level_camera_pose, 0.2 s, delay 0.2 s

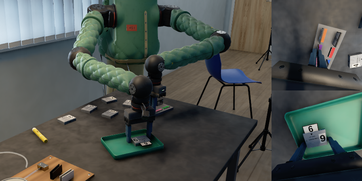R 29 598 1138, 0 100 0, -90 0 -44, 76. L 93 576 1379, -1 100 0, -70 -1 71, 5. Camera 615, 1 33 94, 100 -3 0
R507650534500600500410500456076 L523644595499600500430499571005

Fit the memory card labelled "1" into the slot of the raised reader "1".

R507649534500600500410500456076 L523643595499600500430499571000
